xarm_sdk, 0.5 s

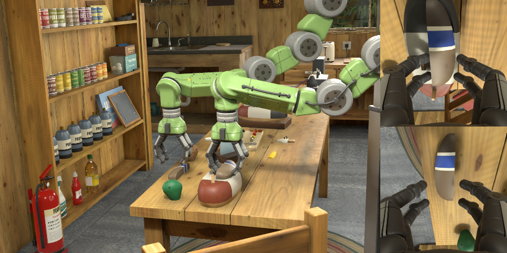R 609 -310 863, 0 0 -100, -77 64 0, 53, tips 19 -35 146, 18 34 147, -18 35 146, -18 -35 146. L 520 -67 885, 2 0 -100, -73 68 -1, 41, tips 18 28 146, 18 -29 146, -18 -28 146, -18 27 146. Base. Camera 1132 1282 1375, -34 -91 -23, -93 35 -4
right.set_servo_cartesian([609.0, -309.9, 863.2, -180.0, -0.3, -129.6])
right.set_gripper_position(358)
right.move_thumb(18.8, -34.8, 146.3)
right.move_index(18.4, 34.4, 146.5)
right.move_middle(-18.4, 34.8, 146.3)
right.move_ring(-18.4, -35.1, 146.2)
left.set_servo_cartesian([520.3, -66.9, 884.9, -179.2, 0.9, -132.8])
left.set_gripper_position(276)
left.move_thumb(18.4, 28.4, 145.8)
left.move_index(18.4, -28.6, 145.9)
left.move_middle(-18.4, -27.9, 146.0)
left.move_ring(-18.4, 26.9, 145.9)
base.move(0.0, 0.0, 0.0)

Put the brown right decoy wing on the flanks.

right.set_servo_cartesian([608.8, -309.7, 863.3, -180.0, -0.3, -129.6])
right.set_gripper_position(362)
right.move_thumb(18.9, -35.0, 146.4)
right.move_index(18.4, 34.7, 146.6)
right.move_middle(-18.4, 34.7, 146.4)
right.move_ring(-18.4, -35.4, 146.3)
left.set_servo_cartesian([484.1, 7.9, 919.9, -179.4, 1.2, -125.7])
left.set_gripper_position(271)
left.move_thumb(18.4, 28.6, 145.8)
left.move_index(18.4, -28.5, 145.7)
left.move_middle(-18.4, -29.0, 145.9)
left.move_ring(-18.4, 28.9, 145.9)
base.move(0.1, 0.0, 0.0)
